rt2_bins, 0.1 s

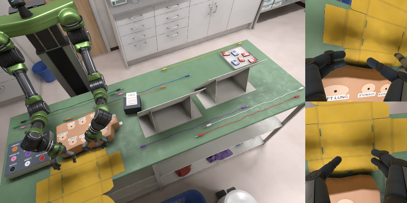R 771 -110 102, 34 -5 -94, -6 -100 3, 71, tips 0 -44 145, 12 44 146, -12 44 146. L 769 78 109, 24 -20 -95, 1 -98 21, 45, tips 0 32 130, 12 -30 130, -12 -30 130. Base. Camera 1289 301 1078, -57 17 -81, 41 91 -9

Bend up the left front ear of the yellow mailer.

0 128 129 117 127 128 128 111 128 128 128 128 128 128 128 128 128 127 129 118 128 128 128 164 128 128 128 128 128 128 128 128 128 128 128 128
